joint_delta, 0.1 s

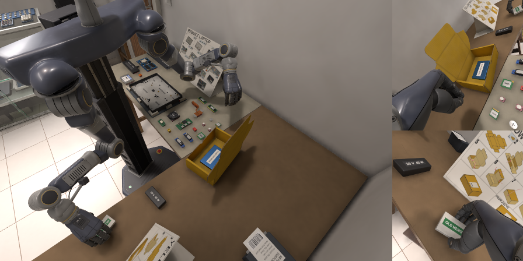R joints 48 0 29 109 36 -97 -69, 252 -445 28, 0 0 -100, 100 1 0, 43, tips 15 17 125, 21 75 125, 4 75 125, -13 75 122, -27 71 109. L joints 69 41 -51 105 74 -94 -41, 437 256 185, 8 -11 -99, -59 80 -14, 0, tips 14 -40 124, 21 -49 125, 4 -50 125, -12 -51 122, -28 -53 109. Torso joints 602. Base. Camera 648 -389 805, -32 53 -78, 87 50 -2

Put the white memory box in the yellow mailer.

R476499483564510442528485t501512499i501493499m500496499r500498500l500500500 L500500500500500500499500t501497499i500498500m500500500r500500500l500500500 B500500500
